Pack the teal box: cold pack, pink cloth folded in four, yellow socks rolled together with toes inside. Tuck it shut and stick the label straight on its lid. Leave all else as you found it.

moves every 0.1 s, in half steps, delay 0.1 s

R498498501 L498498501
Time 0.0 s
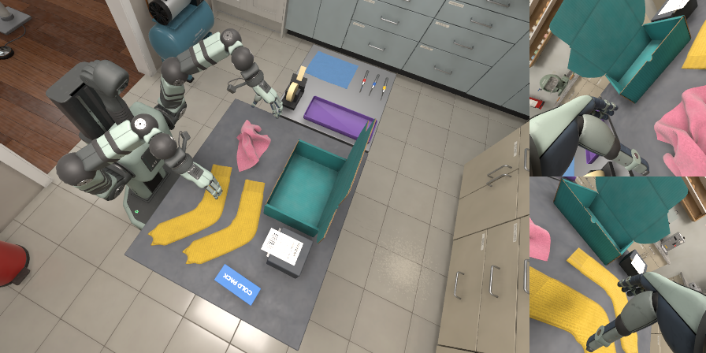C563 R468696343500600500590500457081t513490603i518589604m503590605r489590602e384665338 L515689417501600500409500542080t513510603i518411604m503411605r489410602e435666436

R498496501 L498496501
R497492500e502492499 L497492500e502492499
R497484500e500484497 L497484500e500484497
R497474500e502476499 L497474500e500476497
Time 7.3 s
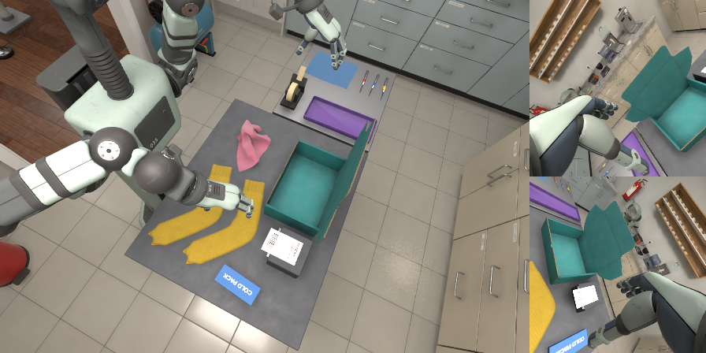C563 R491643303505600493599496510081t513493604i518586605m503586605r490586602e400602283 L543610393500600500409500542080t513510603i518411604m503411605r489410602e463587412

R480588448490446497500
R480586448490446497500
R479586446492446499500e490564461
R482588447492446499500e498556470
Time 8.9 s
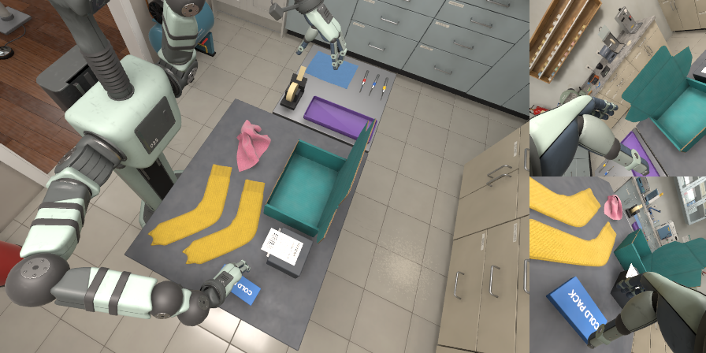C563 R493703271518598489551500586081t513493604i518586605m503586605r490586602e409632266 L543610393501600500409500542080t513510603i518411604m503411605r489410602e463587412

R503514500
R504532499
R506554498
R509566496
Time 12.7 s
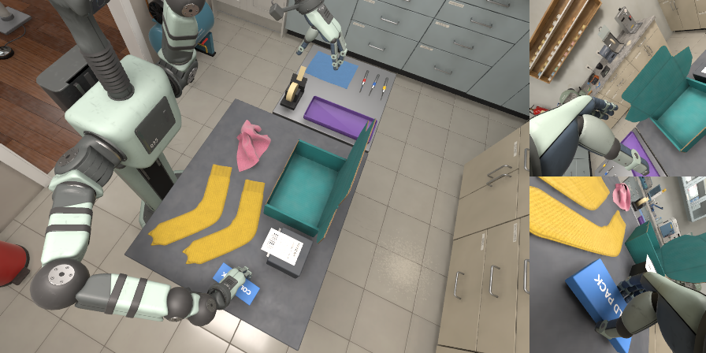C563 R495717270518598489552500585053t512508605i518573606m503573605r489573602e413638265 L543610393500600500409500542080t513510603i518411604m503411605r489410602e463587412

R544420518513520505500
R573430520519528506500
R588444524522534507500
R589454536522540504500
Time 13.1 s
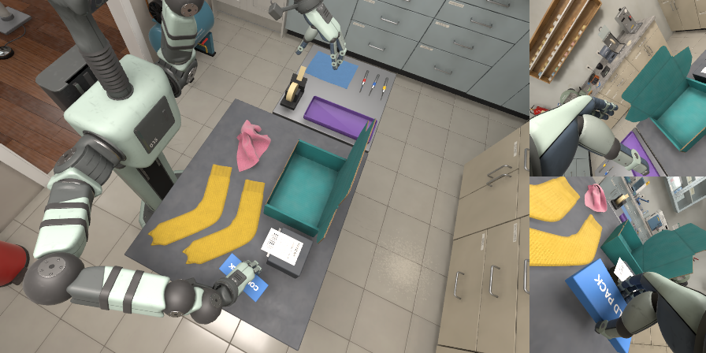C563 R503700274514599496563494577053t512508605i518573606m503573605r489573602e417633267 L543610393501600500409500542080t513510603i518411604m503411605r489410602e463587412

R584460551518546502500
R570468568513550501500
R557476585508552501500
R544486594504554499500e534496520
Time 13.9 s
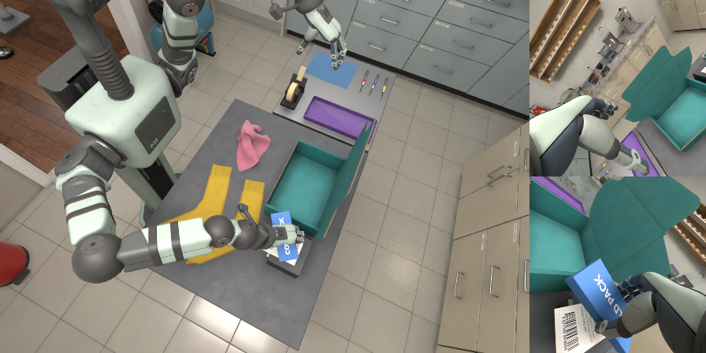C563 R531691303513599502598487515053t513508605i517573606m503573605r489573602e435630277 L543610393500600500409500542080t513510603i518411604m503411605r489410602e463587412

R545506598500550500500
R551514594501544502500e592508614
R557520587502538503500
R559530581501534504500
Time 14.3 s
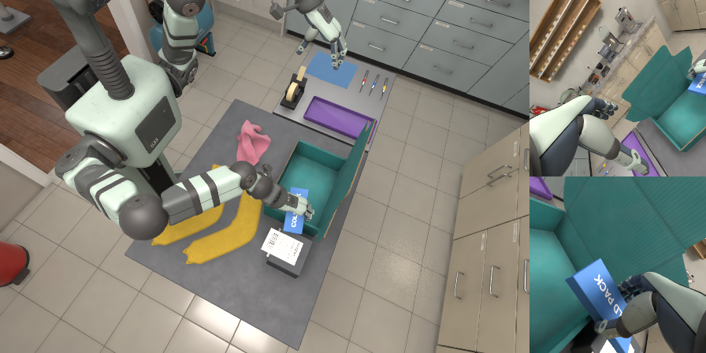C563 R541692324513599497597487479053t513508605i517573606m503573605r489573602e454628297 L543610393500600500409500542080t513510603i518411604m503411605r489410602e463587412

R556540573501528504500
R540558553502520503500t499514498i500494500m501496500r501498500
R525572529502512503500
R512576506502504503500
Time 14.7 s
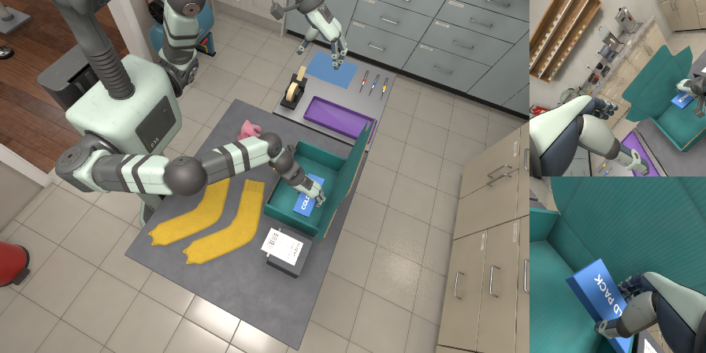C563 R553701339509600496591491459053t513508605i517573606m503573605r489573602e467637323 L544610394500600500409500542080t513510603i518411604m503411605r489410602e463587412

R505572497
R499560496501500502500
R499546498
R497536500
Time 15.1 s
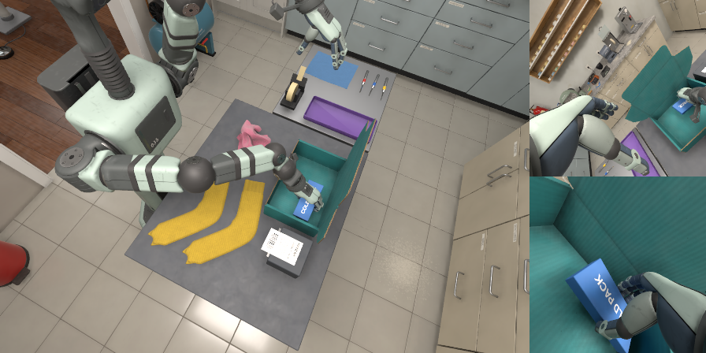C563 R555717340506600497590493458053t512508604i517573606m504573606r490573602e469647328 L543610393500600500409500542080t513510603i518411604m503411605r489410602e463587412

R494530499
R496516498
R496506498
hold
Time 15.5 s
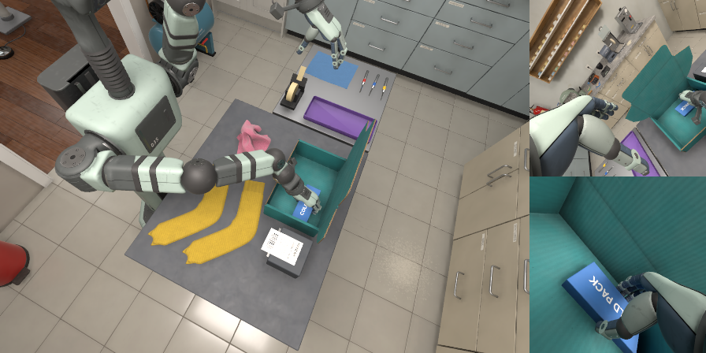C563 R555723340506600497590493458053t512508604i517573606m504573606r490573602e470651329 L543610394500600500409500542080t513510603i518411604m503411605r489410602e463587412

hold
Rt500510499i500495500r500498500
Rt500503500i500498500m500499500r500499500
Rt500499500i500501500m500501500r500501500
hold
Ri500501500m500501500r500501500
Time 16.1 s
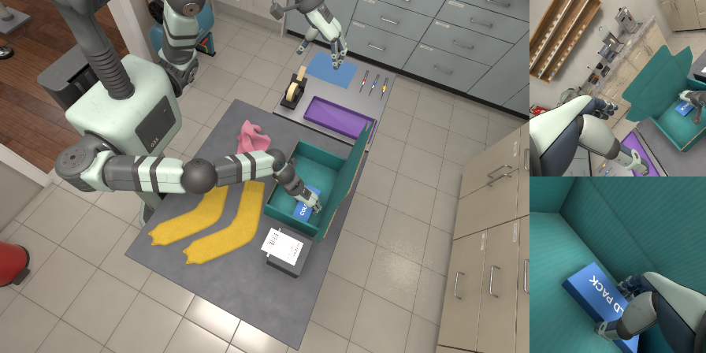C563 R555724340506600497590493458056t512506604i517575606m504574606r490574602e470652329 L543610394500600500409500542080t513510603i518411604m503411605r489410602e463587412

Rt500499500i500501500m500501500r500501500
Rt500497500i500503500m500503500r500503500
Rt500491500i500507500m500506500r500506500
Rt500492500r500506500
Rt500495500m500503500r500503500
R497494500i501500500
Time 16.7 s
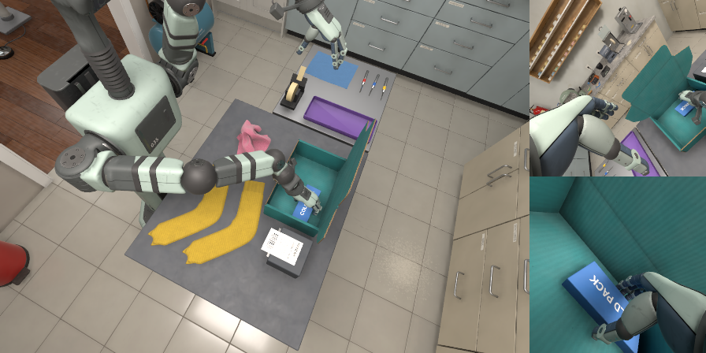C563 R555724340506600497590493458069t512499604i517582606m504580606r490580602e470652329 L543610394500600500409500542080t513510603i518411604m503411605r489410602e463587412

R496480501i500498500
R493460500
R490436500
R486420500e495458486
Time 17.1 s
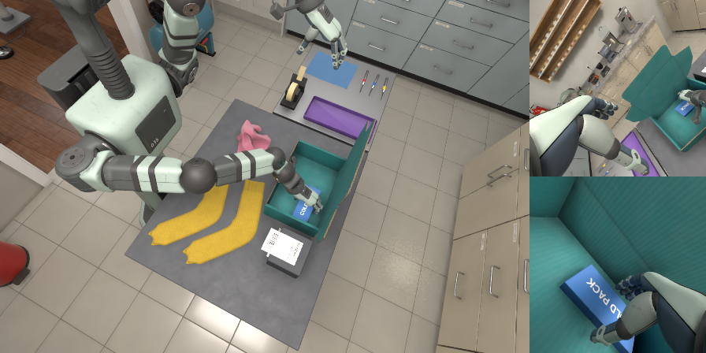C563 R555720340506600497590493458070t512498604i517580606m504581606r490581602e469649328 L543610394500600500409500542080t513510603i518411604m503411605r489410602e463587412

R478408496
R467404491
R454406483
R440416474
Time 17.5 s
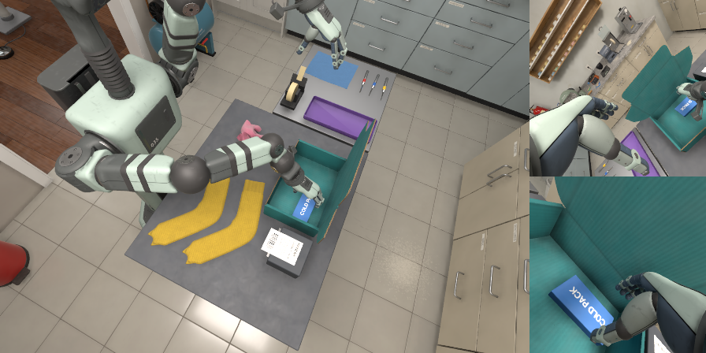C563 R551702340506600497590493457070t512498604i517580606m504581606r490581602e467637323 L543610394500600500409500542080t513510603i518411604m503411605r489410602e463587412

R422446455500500500500
R405472442
R397488433500498500500e439462406
R397494433
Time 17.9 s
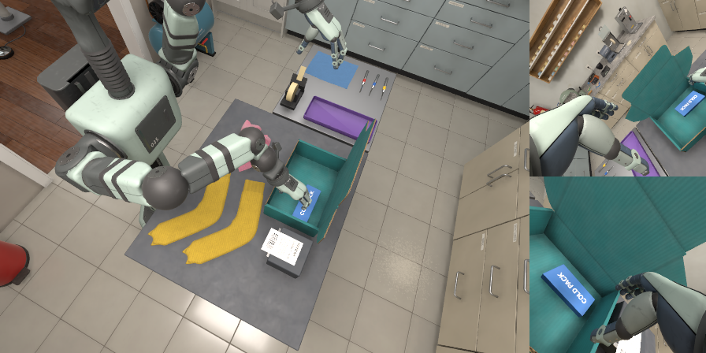C563 R535690331507600497590493457070t512498604i517580606m504581606r490581602e458625307 L543610394500600500409500542080t513510603i518411604m503411605r489410602e463587412

R400496438e429468427
R410498448e434472444
R431498461
R453498472
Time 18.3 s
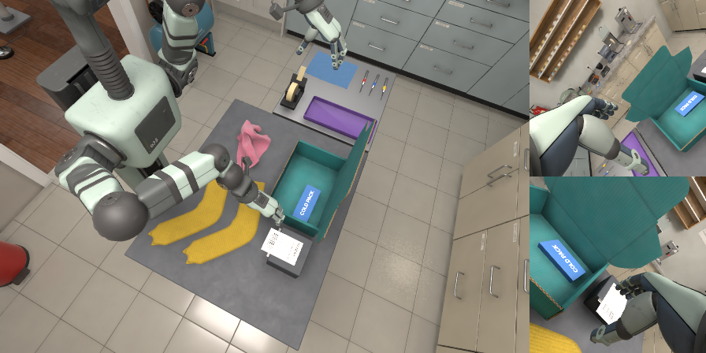C563 R515689318507600497590493458070t512498604i517580606m504581606r490581602e442618291 L543610393500600500409500542080t513510603i518411604m503411605r489410602e463587412

R475500486
hold
hold
hold
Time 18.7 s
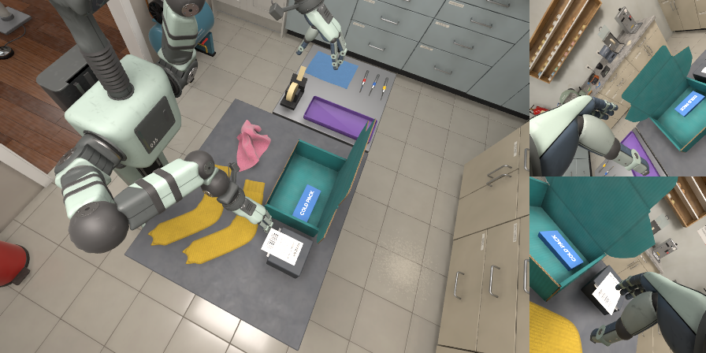C563 R509689314506600497590493458070t512498604i517580606m504581606r490581602e437617286 L543610393500600500409500542080t513510603i518411604m503411605r489410602e463587412

hold
Li499500500m500506500r500501500
Li498500500m500528495r500517501
Li496500500m501547477r501544490
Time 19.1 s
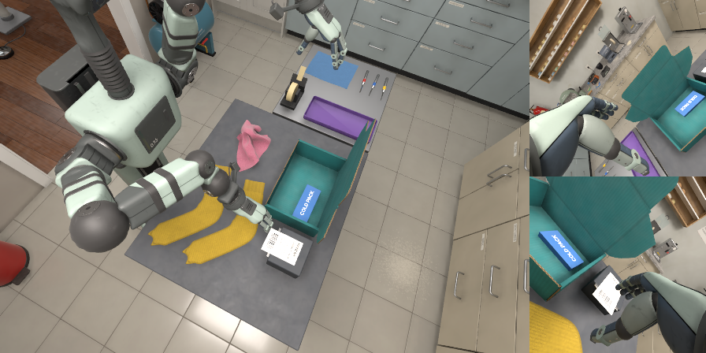C563 R509689314506600497590493458070t512498604i517580606m504581606r490581602e437617286 L543610393500600500409500542080t513510603i518411604m503412605r489410602e463587412

Li496500500m502543464r502553464
Lm503523467r502537457
Lr501513468
Lm500502493r501502487
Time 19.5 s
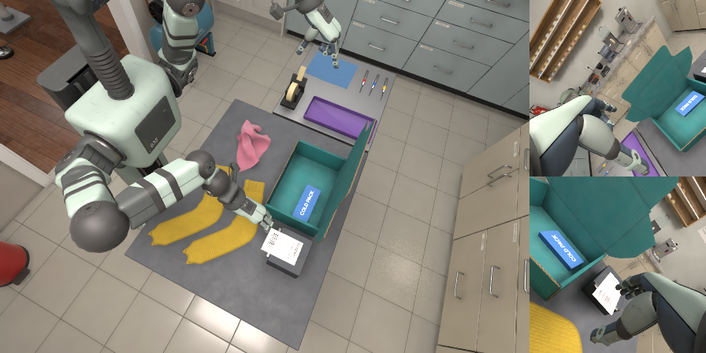C563 R509689314506600497590493458070t512498604i517580606m504581606r490581602e437617286 L543610393500600500409500542061t513510603i513412604m505462572r491466572e463587412

Lm500501495r500500495
Lr500499496
Ri500502500m500495499r500499500
Rt500497500i498504499m500477493r500485498
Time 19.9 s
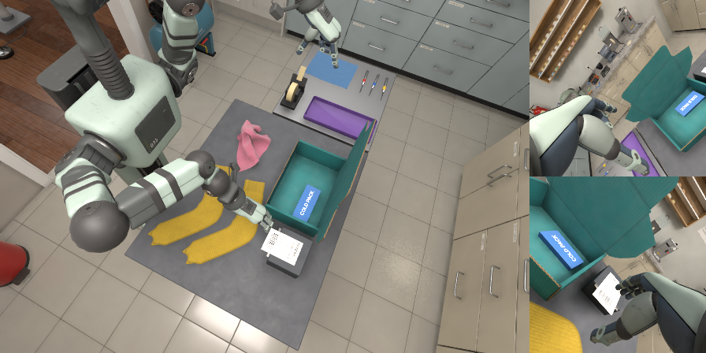C563 R509689314506600497590493458070t512498604i517580606m504581606r490581602e437617287 L543610393500600500409500542060t513511603i513412604m505463563r492467557e463587412

Rt500494500i496507499m500464478r500463485
Rt500493499i496507498m501466465r501457465
Rm503479466r502472459
Rr501489472
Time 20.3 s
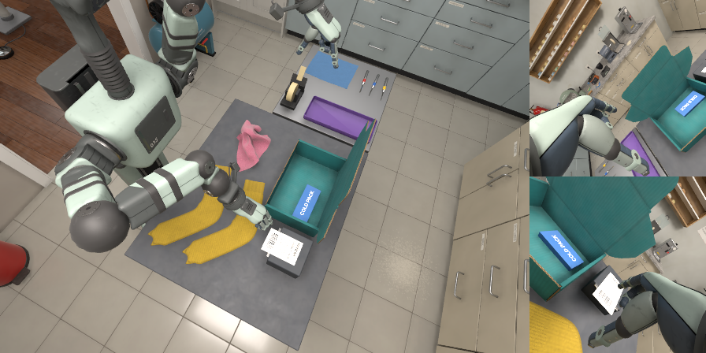C563 R509689314506600497590493458062t512492604i514588604m504545584r490544587e437617287 L543610393500600500409500542060t513511603i513412604m505463563r491466556e463587412

Rr501498489
Rm500499497r500499495
Rr500500496
B499501500
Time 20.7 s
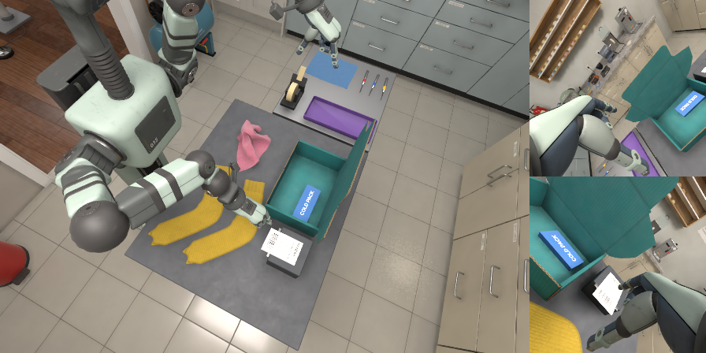C563 R509689314506600497590493458058t512490603i513586605m506537563r492534559e437617287 L543610393500600500409500542060t513511603i513412604m505463563r491466556e463587412

B493506502
B483514505
B473522508
B464530510
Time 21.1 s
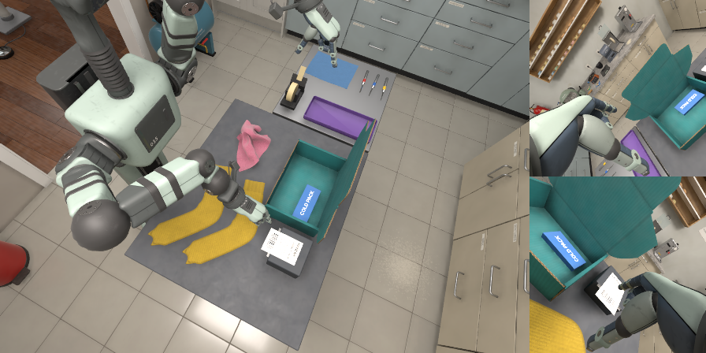C563 R508690317506600498591494458058t512490603i513586605m505536563r491534556e436617290 L542610396500600501409500541060t513511603i513412604m505463563r491466556e461587416

B456536512
B451539513
B450540514
B452539514
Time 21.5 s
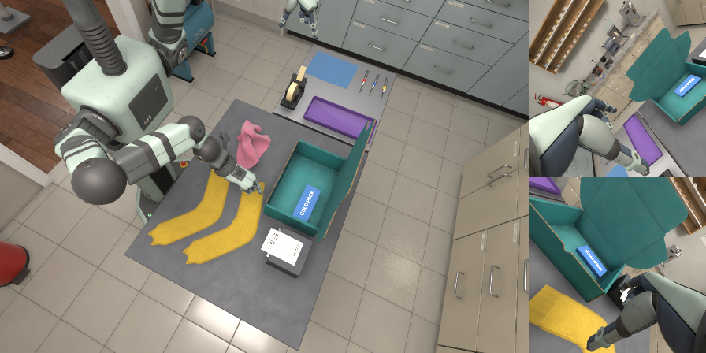C563 R500689343506600497592493462058t512490603i513586605m505536563r491534556e429617312 L531610423500600500408500538060t513511603i513412604m505463563r491466556e450587438

B455536513
B461532511
B468526509
B478518506
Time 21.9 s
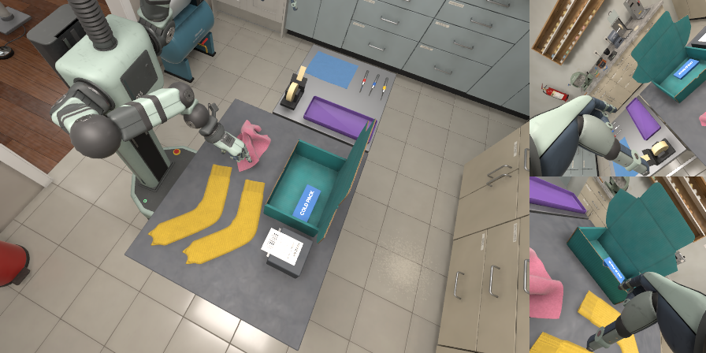C563 R491689369506600498593493465058t512490603i513586605m505536563r491534556e422617335 L519610451500600500406500535060t513511603i513412604m505463563r491466556e438587462

B489509503
hold
hold
hold
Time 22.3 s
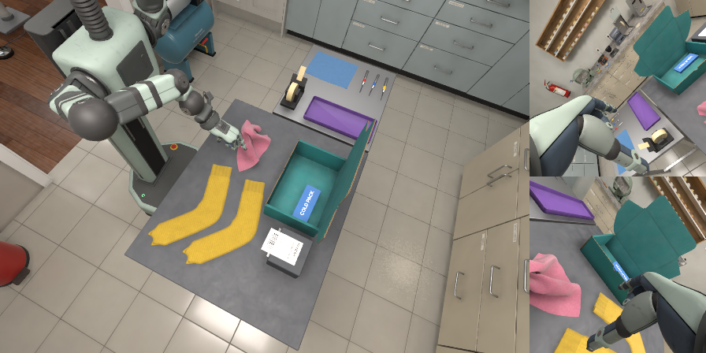C563 R487689377506600498594493466058t512490603i513586605m505536563r491534556e419617343 L514610459501600500406501534060t513511603i513412604m505463563r491466556e434587470

hold
R493492507499500498500
hold
hold
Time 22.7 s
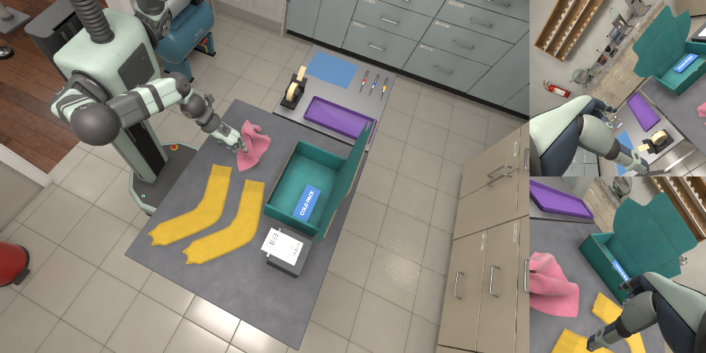C563 R488689376506600498594493466058t512490603i513586605m505536563r491534556e419617342 L515610458500600500406500534060t513511603i513412604m505463563r491466556e433587470

hold
hold
hold
hold
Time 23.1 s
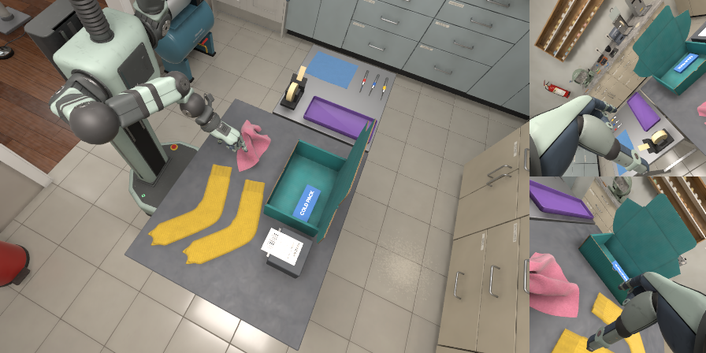C563 R488689376506600498594493466058t512490603i513586605m505536563r491534556e419617342 L515610458500600500406500534060t513511603i513412604m505463563r491466556e433587470

hold
hold
Le496498505
Le488494511
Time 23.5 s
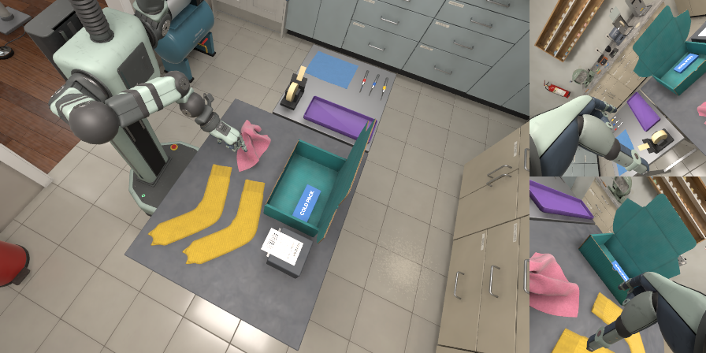C563 R488689376507600498594493466058t512490603i513586605m505536563r491534556e419617342 L515610458500600500406500534060t513511603i513412604m505463563r491466556e433587470

Le483492514
Rt501506501i500498500 L497502500t500498501i500502501
R497500502503502500500t501509501i500494500 L497520492498500501500t500495501i500506501e489498491
R498504501506504501500t500512501i499492500 L496542481497498502500t500492501i500509501e489504471
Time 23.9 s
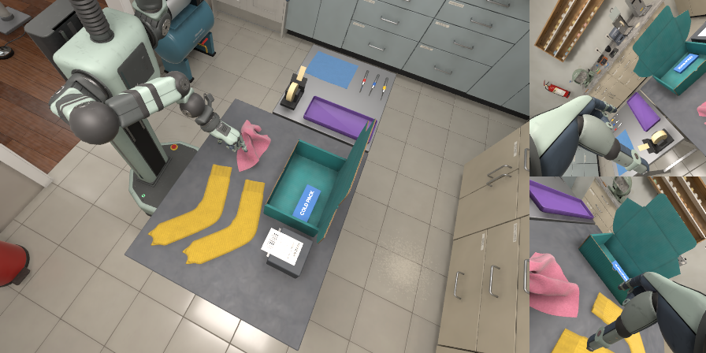C563 R488689376507600498594493466057t512491604i513585605m505536563r491534556e419617342 L515610458500600500406500534060t513510603i513413604m505463563r491466556e430586472

R501510502508506501500t500511500i500491499 L494570467496496505500t500489501i500510500
R501512502511508502500t500511500i500491500 L495594457493496507500t500490501i500510500
R501514502511510502500t500511500i500490500 L494606453491496509500t500493499i500510500e492514450
R501514504511512502500t500511500i500490500 L494608453491496509500t500495499i500510500e491508470
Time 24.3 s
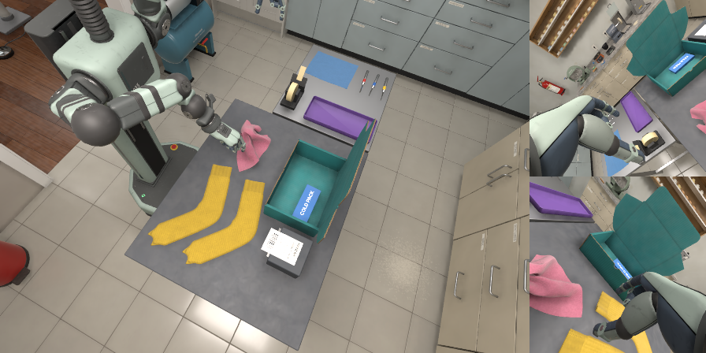C563 R488691377505600503592496462037t513505605i513573605m505536563r491534556e419618342 L514624452496600497405498532042t513499606i513425605m505463563r491466556e427587463

R500514507512512504500t500502500i500497500m500500499 L494610453493494507500t500493499i500506500e495504489
R499512508514510502500t500507499i500493499m500500498r500500498 L493612456493494507500t500491500i500505500e506504498
R499512506514510502500t500499500i500498500m499500500r501500500 L493608456493496507500t500490500i500504500e520504503
R500514503512510504500t500502500i500498500m500500501 L494610453491496509500t500498500i500506499m500500499r500500499e535504512
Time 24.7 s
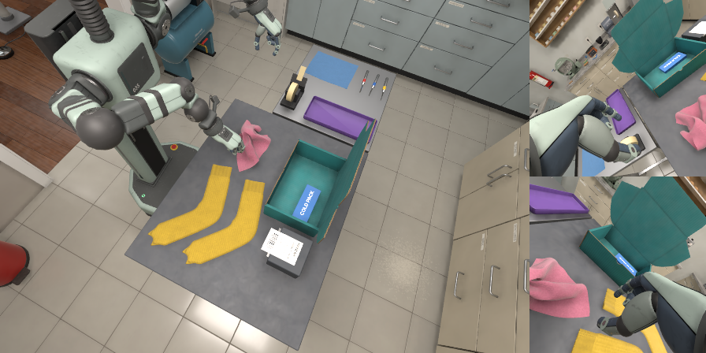C563 R488694378504599512589502454024t513514604i513565605m505536562r491534555e421621341 L513648441490599491404493529029t513491605i513434606m505463563r491466556e426589459

R501514502512510504500t500502500i500497500m500500501 L494612450491496509500i500501500m500500499r501500500e548506520
R501516504511510502500t501508499i501492499m500500498r500500498 L495612452491496509500t500499500m499500500r500501500e557516511
R500514507513510501500t500501500i500499500m500501500r499500500 L494612453493494507500t500499500i500501500m500500501r500500501e565526498
R499514506514510502500i500503500m500500501 L494610453493494507500t500494499i500506499m500500499r500500499e566534490
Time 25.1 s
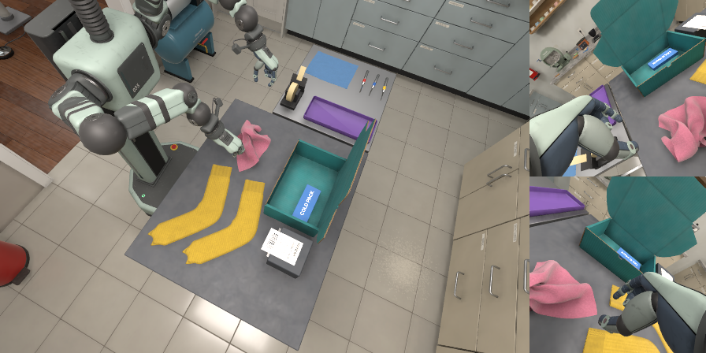C563 R489697379503598521585508448018t513518604i513560605m505536562r492534555e421624340 L512671431484598485404489527024t513488605i513438605m505463562r492466555e435590462

R498514504512510504500 L493604456492496506500t500498500i499500500m501500500r500499500
R500512503511510502500 L495598457492496506500t500498500
R501508504508508501500 L494576467493496505500m500500501e550542484
R498506504506504501500 L495552479496498505500e543530502
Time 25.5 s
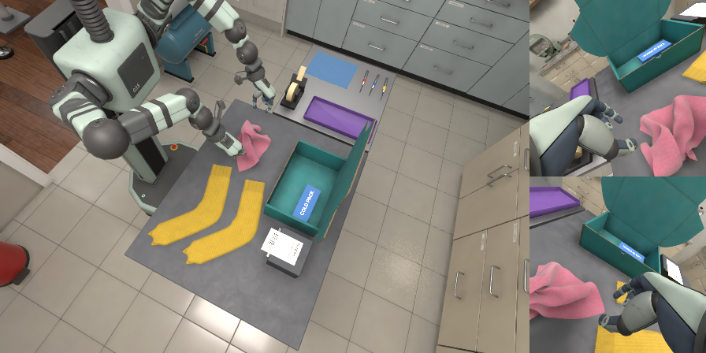C563 R489700380503595529581515443020t513517604i513563605m505536563r491534555e422626339 L511694421480596479404485524020t513484604i512439605m506464562r492466555e447598458

L497524492r500501500e526516506
hold
hold
hold
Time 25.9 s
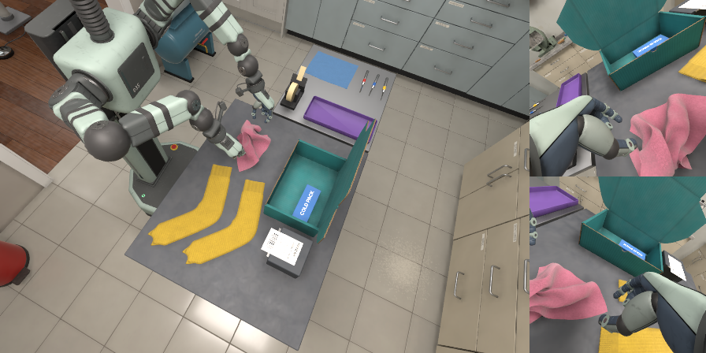C563 R489701380504595532580517442020t513517604i513563605m505536563r491534555e422627338 L511701417477595477404483523021t513484605i512438605m505464562r492466556e453602458

hold
hold
L500498503
hold
R498498501 L497496502
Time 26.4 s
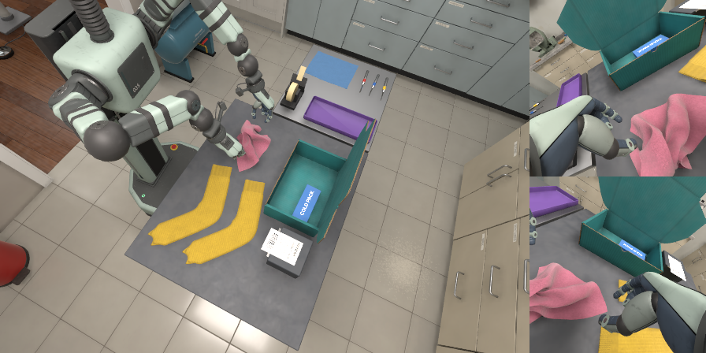C563 R489701380504595532580516442020t513517604i513563605m505536563r491534555e422627338 L511701418478595477404483523020t513484605i512438605m505464562r492467556e453602458

hold
L498498501
hold
R500510500502500503500 L501510502501500504500
R500526497509498509500 L503526500501502512500
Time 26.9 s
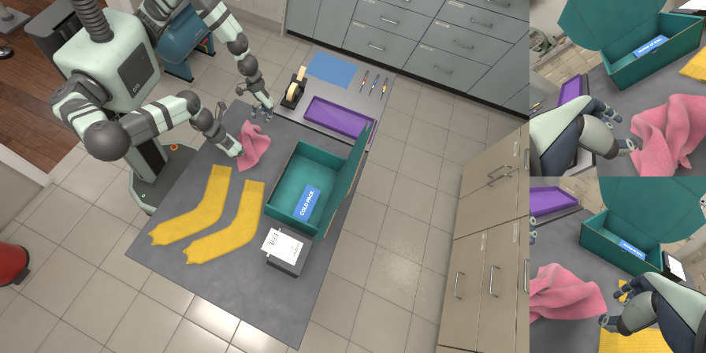C563 R489701380504595532580516442020t513517604i513563605m505536563r491534555e422627338 L511701418478595477404483523020t513484605i512438605m505464562r492467556e453602458

R501550494514494517500 L506550498503506522500
R503572490520490525500 L511572495506510530500
R506578491520490525500 L510578498506510530500
R504566495515494518500 L507568500503506522500
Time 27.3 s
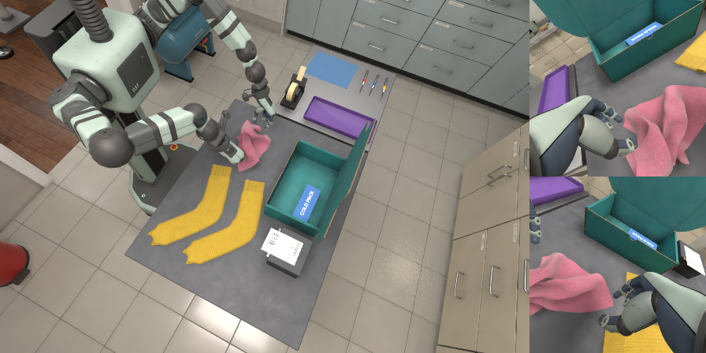C563 R489711379491591541579531448020t513517604i513563605m505536563r491534555e423634336 L512711417463591481409469526020t513484605i512438605m505464562r492467556e462610458

R499552498508496511500 L501552502502504513500
R496538501 L497538502
R494524502e508526501 L497524502
R497510502e506518501
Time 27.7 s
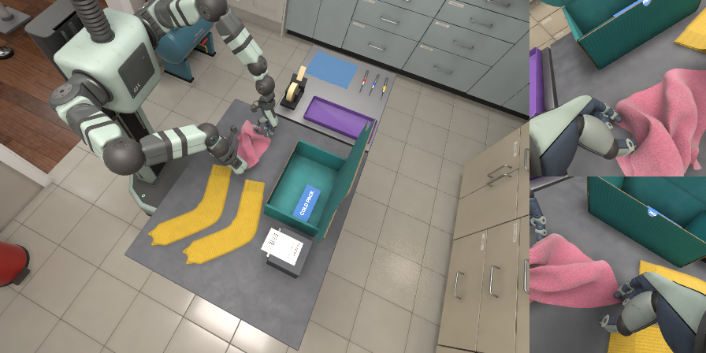C563 R490723378481586547577543453020t513517604i513563605m505536563r491534555e426641336 L513723417452586484414458529020t513484605i512438605m505464562r492467556e469621458

R503502500500504500500 L499506506498498501500i500498500
R508502501500508500500 L505504514497494502500i500496500
R511500502500514500500i499501501 L508504521496490501500
R511500505500514500500i499502501 L510504525496490501500i499494501
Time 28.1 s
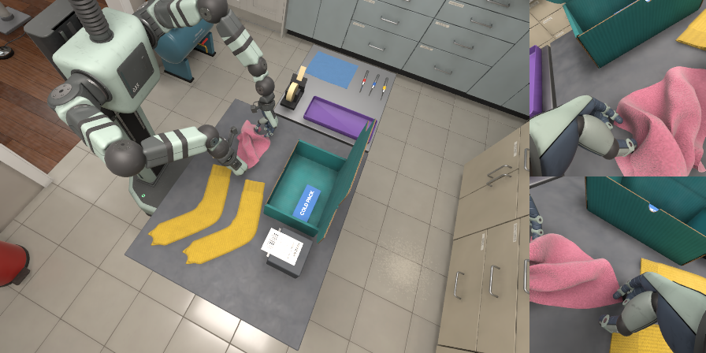C563 R490724378483586547576542451019t513517604i513561605m505536563r491534555e427643336 L514724417452586482414458528019t513484605i513441605m505464562r492467556e470622459

R511500505500514500500i499503501 L511502526494490502500i499493501
R512500504500516500500 L511502526494490502500i499492502
R512500504500516500500i499504500 L510504525494488502500
R511502502500514500500 L511504526496488501500i498492501
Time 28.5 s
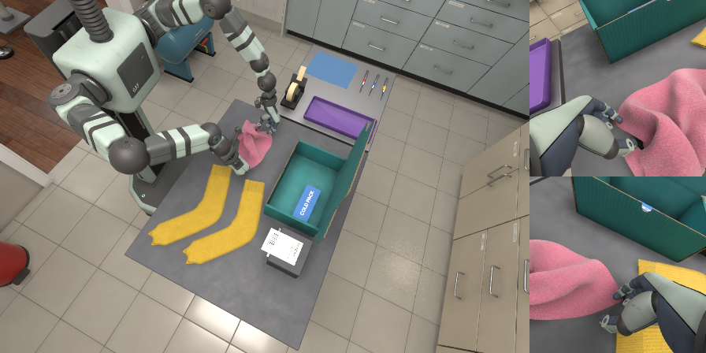C563 R493724379488586549571542443019t513517604i513560605m505536563r491534555e428643338 L516724422454585475412459524019t513484605i513440605m505464562r492467556e472622464

R511502502500514500500i500505500 L511504526496490501500i498491501
R511500502500514500500 L510504525496490501500i498490500
R508500501500510500500 L507504520i498490500
R504502502i499505501 L502504510498496501500
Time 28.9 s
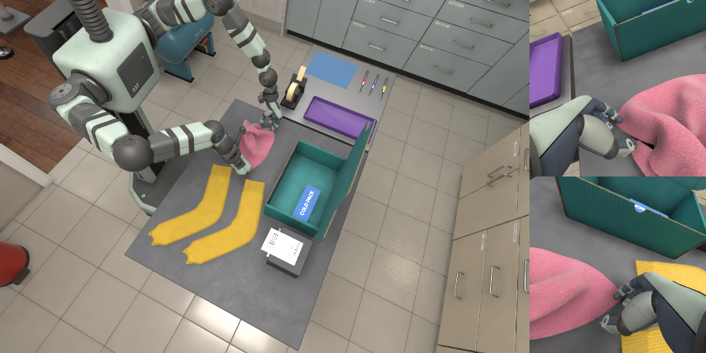C563 R496724379493586550564542436020t513517604i513561605m505536563r491534555e430643340 L519724426456584468410460519019t513484605i513440605m505464562r492467556e474622468

Li498490500
Ri499505501 L497506502
R498502501 Li498490501
R498504504492504496500 L497506502503494493500
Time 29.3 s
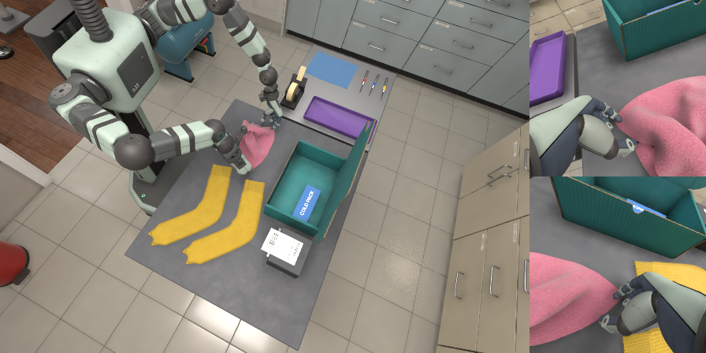C563 R497724379495586550563542435020t513517604i512562606m505536563r491534555e431643341 L520724427456583466410460518020t513484605i513438605m505464562r492467556e474622469

R497506507480512489500i500505500 L493508500502484479500
R496510508470518482500i500506500 L489510498503476466500
R495512511464522476500 L486510498503472459500
R495512511464520476500 L489510498503472459500i498490500
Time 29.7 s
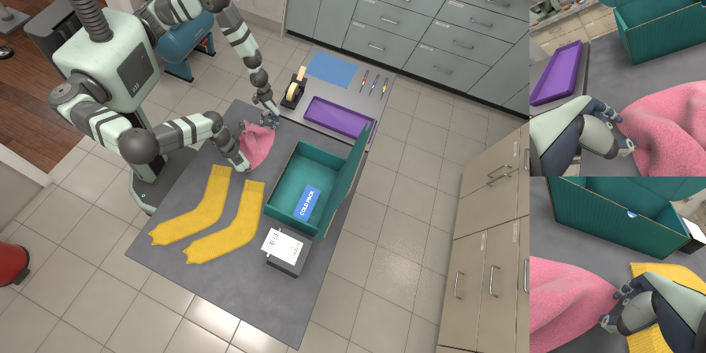C563 R497725380508593536560525424020t513516604i513561605m505536563r491534555e433642344 L519724427476590463403477506020t513484605i513438606m505464562r492467556e471619466

R495512511466518480500e540500574 L489512498504474463500
R499512508477514484500i499506500e530498564 L492510499502482474500
Re515498536 L494506499t500498500i500498500
R498506501i499500500 Lt500494499i501508499m500500499r500499499
